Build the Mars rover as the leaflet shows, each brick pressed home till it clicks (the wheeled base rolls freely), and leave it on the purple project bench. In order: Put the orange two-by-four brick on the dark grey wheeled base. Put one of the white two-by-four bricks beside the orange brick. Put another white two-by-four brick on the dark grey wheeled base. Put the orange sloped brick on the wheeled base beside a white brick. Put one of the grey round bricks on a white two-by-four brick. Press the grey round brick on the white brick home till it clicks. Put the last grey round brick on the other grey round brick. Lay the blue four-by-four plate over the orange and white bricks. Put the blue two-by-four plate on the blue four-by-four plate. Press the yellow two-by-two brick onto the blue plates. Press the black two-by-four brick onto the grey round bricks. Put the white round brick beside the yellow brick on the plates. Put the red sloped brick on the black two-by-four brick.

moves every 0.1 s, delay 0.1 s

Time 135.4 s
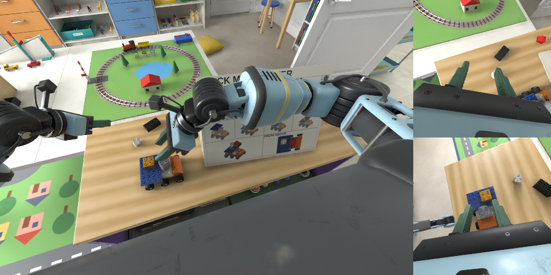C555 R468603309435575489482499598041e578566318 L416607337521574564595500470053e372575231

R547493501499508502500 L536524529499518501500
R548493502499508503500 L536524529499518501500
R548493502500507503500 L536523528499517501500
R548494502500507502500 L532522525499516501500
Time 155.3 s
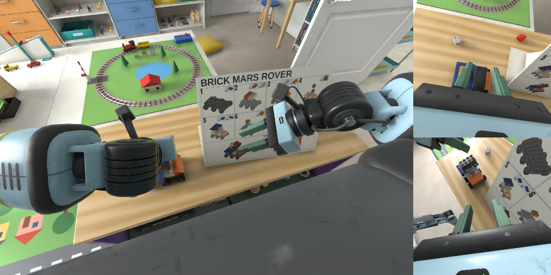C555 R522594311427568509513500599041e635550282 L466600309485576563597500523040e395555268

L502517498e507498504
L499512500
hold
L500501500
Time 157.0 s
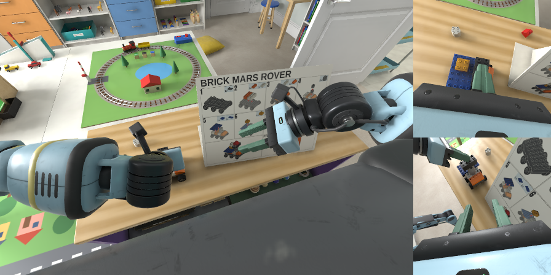C555 R522595311427568509513500599041e634550283 L467610309484576563597500525000e400557271

hold
hold
hold
L497515499495500500500
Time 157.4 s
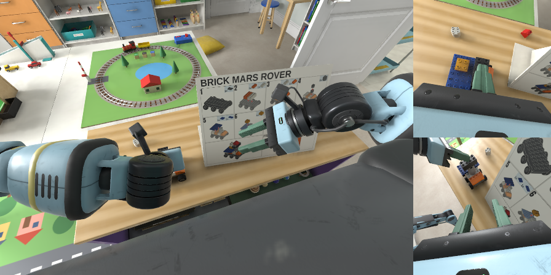C555 R522595311427568509513500599041e634550283 L467610309484575564597500525000e399558271

L497510499496500500500
L498506500497500499500
L499502500
L499491500e499491501
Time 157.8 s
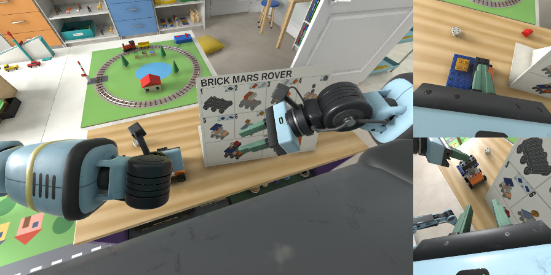C555 R522594311427568509513500599041e635550282 L467610308484576563597500525000e399557271

L498481502499501500500e497484501
L489481510501507500500
L479490519502514500500
L472503524502517500500
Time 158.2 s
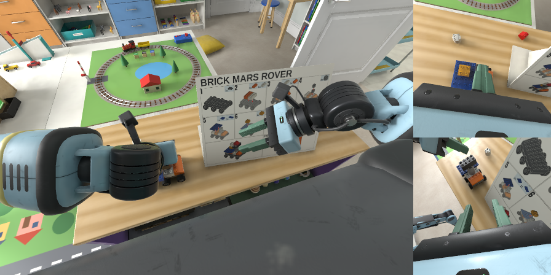C555 R522594311427568509513500599041e635550282 L463603311488576564598500518000e396552269

L470512526502518501540
L470517526502519500540e469498468
L471518526502519500540e474497471
L471518526503519500540e480498475
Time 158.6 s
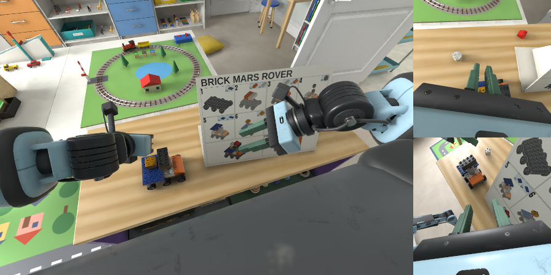C555 R522594311427568509513500599041e635550282 L451609322506574567600500490020e381550256

L472518525502519499500e486497481
L473519523502518499500e491495488
L475519521502516499500e496494495
L480521517502513499500e501495502
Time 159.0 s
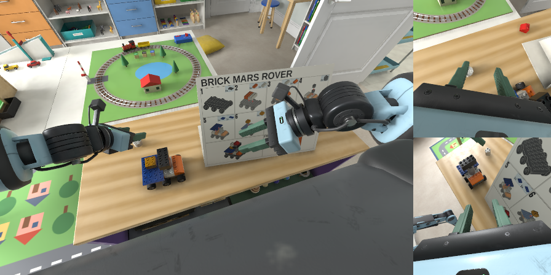C555 R522594311427568509513500599041e635550282 L439617332525572564593500464053e374548247

L486522513502509500500
L493524507501505500500
L498524502
L500515500
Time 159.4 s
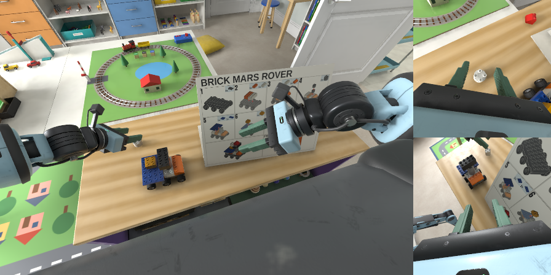C555 R522594311427568509513500599041e635550282 L433627337533571562588500453053e375548249

hold
hold
hold
L503491498500499500500
L507480494499496500500
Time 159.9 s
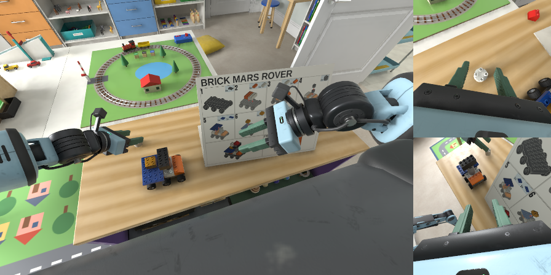C555 R522594311427568509513500599041e635550282 L433629337533571563588500453053e376551249

L515474487498491500500e496498494
L523472480498486501500e498504496
L527472477498483501500e503504504
L528473476498482500500e509501512
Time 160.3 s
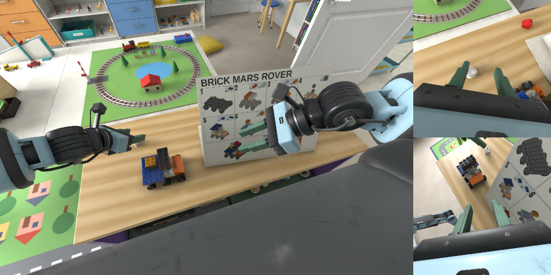C555 R522594311427568509513500599041e635550282 L440619332524572565594500465053e374551247

L529473476498482500500e514499519
L529473476498481500500e520497526
L529474475498481500500e525495530
L529474475498482500500e530493532
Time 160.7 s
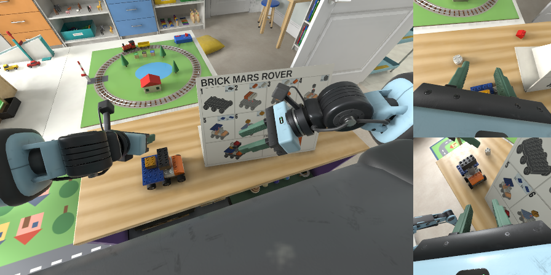C555 R522594311427568509513500599041e635550282 L452607321506574567600500492053e380551254

L528479475497483500500e536494533
L525486477497484500500
L519500483498487500500
L512515489499492500500
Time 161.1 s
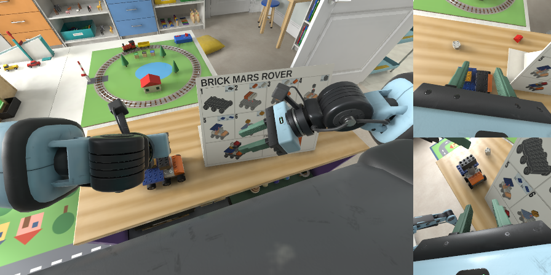C555 R522594311427568509513500599041e635550282 L464597311489576564598499518053e393549268

L506523495499496501500
L501522499
L500514500500500500500
L500505500
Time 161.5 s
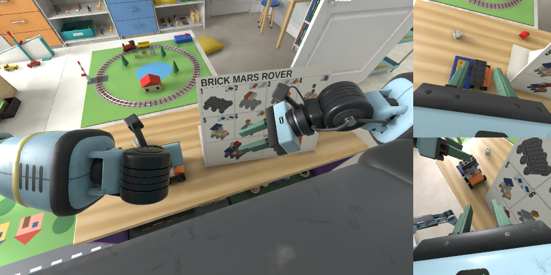C555 R522594311427568509513500599041e635550282 L467605308483577562597501525053e400555271

hold
hold
L499506501
L498512501500500500494
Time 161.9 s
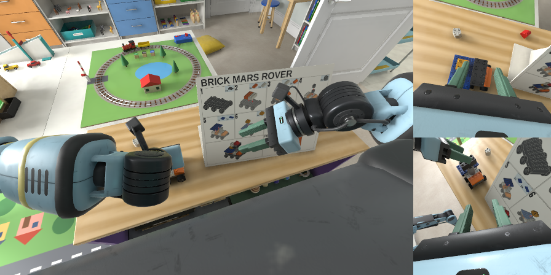C555 R522594311427568509513500599041e635550282 L467606308484577562597500525053e400556271

L497513501
L498510500e499502499
L499509500
L500507500
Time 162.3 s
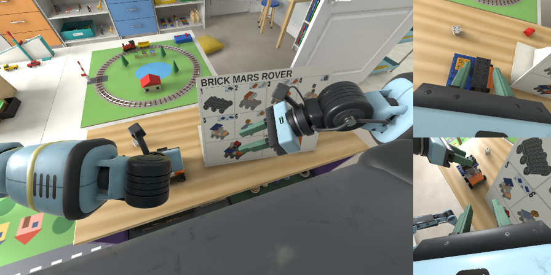C555 R522594311427568509513500599041e635550282 L466611308484577562597500525047e399558270

hold
L500501500
L500500500500500500460
L500500500500500500460
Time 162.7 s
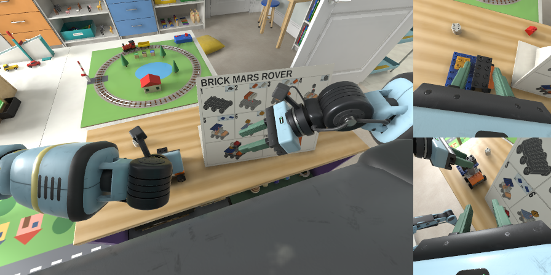C555 R522594311427568509513500599041e635550282 L466613308484577562597500525047e399559270

L500500500500500500460
hold
hold
L500499500
L501498501
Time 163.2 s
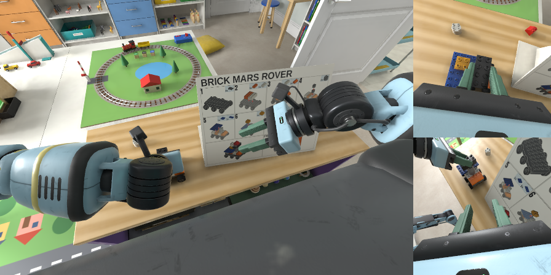C555 R522594311427568509513500599041e635550282 L466613308484577562597500525030e399559270

L501498501
L501499501
L501499500
hold
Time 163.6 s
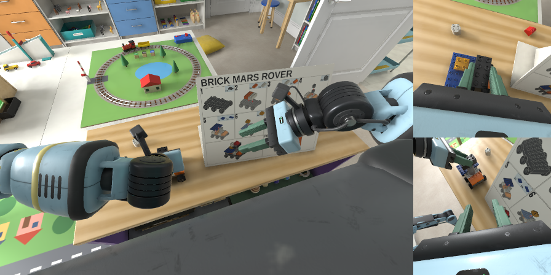C555 R522594311427568509513500599041e635550282 L467612308484577562597500525030e400559270

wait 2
L500504500498500499500
L501508499497499499500
L500510500
L500511499500500500500
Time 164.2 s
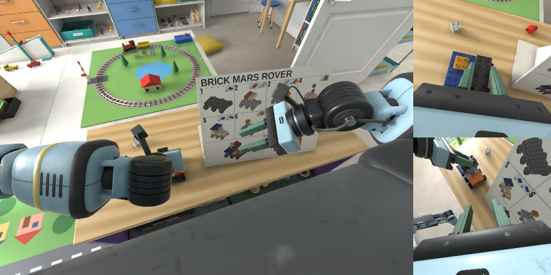C555 R522594311427568509513500599041e635550282 L467613308484578561597500526030e400559270

L499512499
L499515499498501500500
L499516499
hold
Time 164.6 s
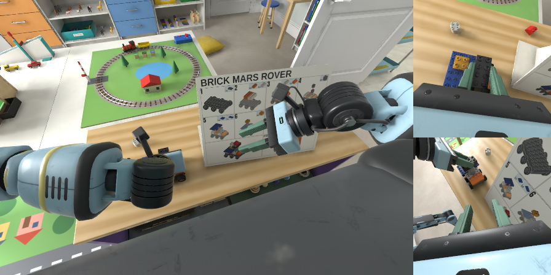C555 R522594311427568509513500599041e635550282 L467614309483576562597500526030e400560271

L498516499497500499500
hold
L498515499
L499511499
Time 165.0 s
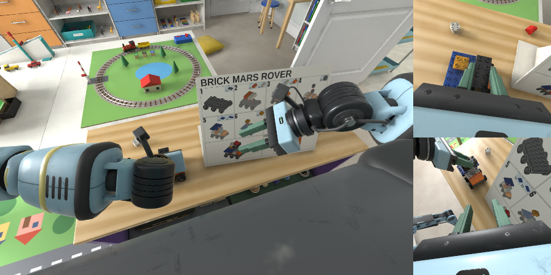C555 R522594311427568509513500599041e635550282 L467614309483576562597500526030e400560271

L500506499498500499500
L500503500
L500501500499500499511
L500500500
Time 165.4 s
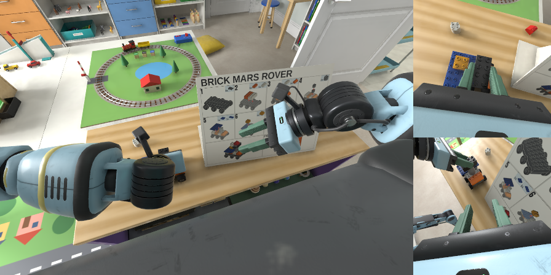C555 R522594311427568509513500599041e635550282 L467614308483577562597500526030e400560270

hold
hold
L500498500
L500490499e500491502
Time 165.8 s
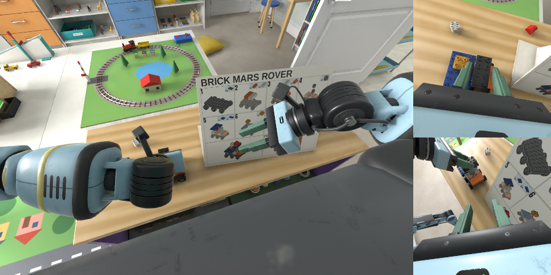C555 R522594311427568509513500599041e635550282 L467614308484577562597500526041e400560270

L499480500500501500512
L495472505500504501500
L489471510501507501500
L481485517502512500500
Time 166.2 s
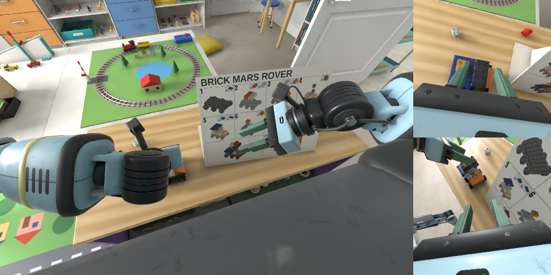C555 R522594311427568509513500599041e635550282 L466606309485577562597500523053e398555270

L474502522502516500500
L472512524502517500500e466496470
L473516524502517500500e471497471
L473517524502517500500e475500472
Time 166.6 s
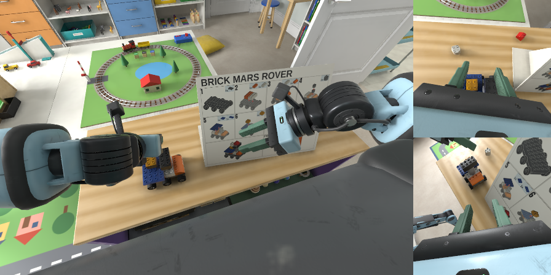C555 R522594311427568509513500599041e635550282 L457605318499575566600500502053e385550260

L473518523502517500500e478500474
L472519523502518500500e484499479
L473518523503518499500e488496484
L476518521503516499500
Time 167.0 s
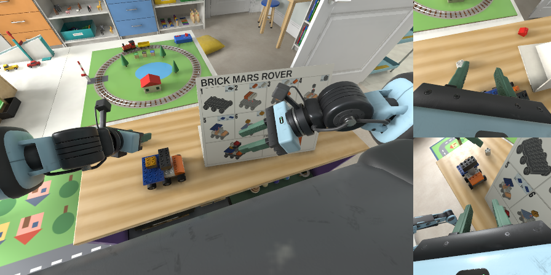C555 R522594311427568509513500599041e635550282 L445613328516574566597500476053e375550249

L479518518502514499500
L483519514501511499500
L488522510501507500500
L494523505501504500500
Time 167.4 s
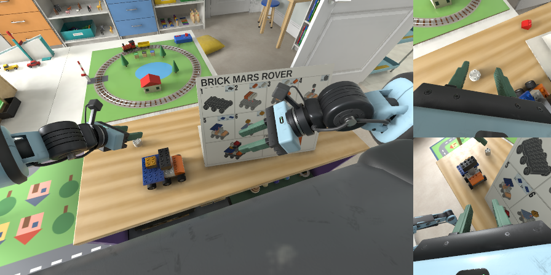C555 R522594311427568509513500599041e635550282 L435621336531571563590500456053e374548247

L498522501
L500514500
hold
hold
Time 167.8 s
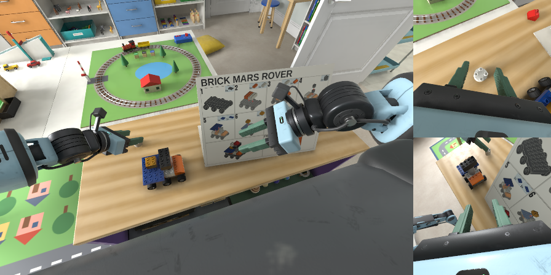C555 R522594311427568509513500599041e635550282 L433630337533571562588500453053e375553248

hold
L501508499500501500500
L501515498500502500493e503506503
L501516498e503506503
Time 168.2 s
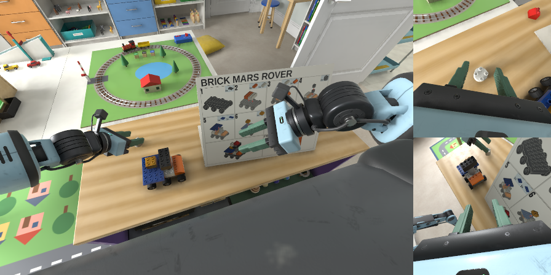C555 R522594311427568509513500599041e635550282 L434632337534571562588500452053e375553249

L500511500
L500506500
hold
hold
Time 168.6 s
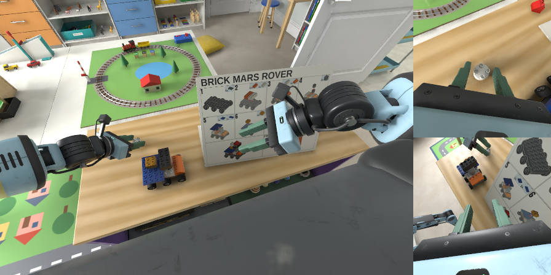C555 R522594311427568509513500599041e635550282 L434636336534571562587500451046e377556249

L500500500500500500460
L500500500500500500460
L500500500500500500467
hold
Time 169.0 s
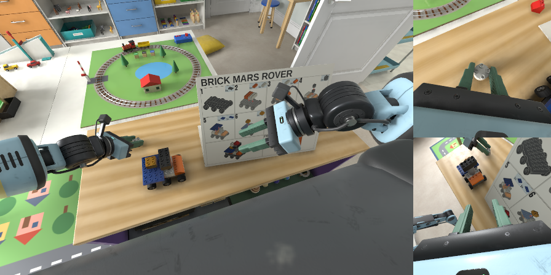C555 R522594311427568509513500599041e635550282 L434636336534571562587500451030e377556249

L500499500
L500492500
L500484500
L500480499
L500481500
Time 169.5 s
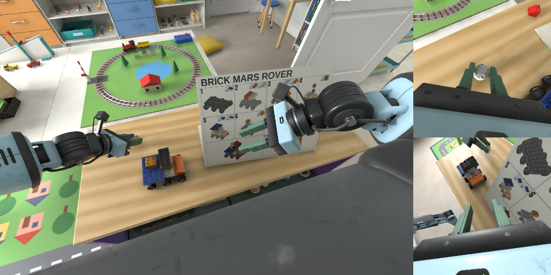C555 R522594311427568509513500599041e635550282 L434631336534571562587500452030e376554249

L500488500
hold
L500500500
hold
L501499500
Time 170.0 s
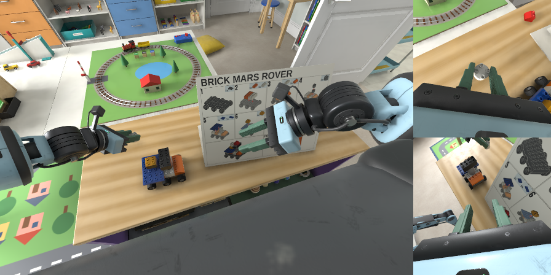C555 R522594311427568509513500599041e635550282 L434627336534571562587500451030e375550248

L501490499
L503481496500501500500e497483497
L511477486500505500500
L521477474500508500500
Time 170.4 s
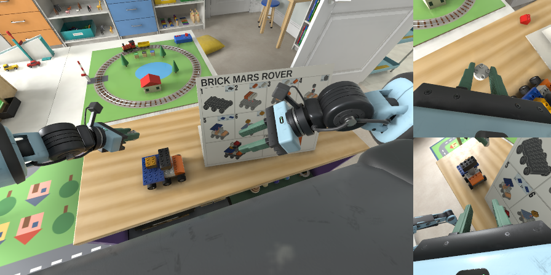C555 R522594311427568509513500599041e635550282 L435622335535571561587500450030e374547248

L527480466499509500500
L530482463500510500500e494490490
L530486464500511500500e496490493
L527488467500510500500e497491495
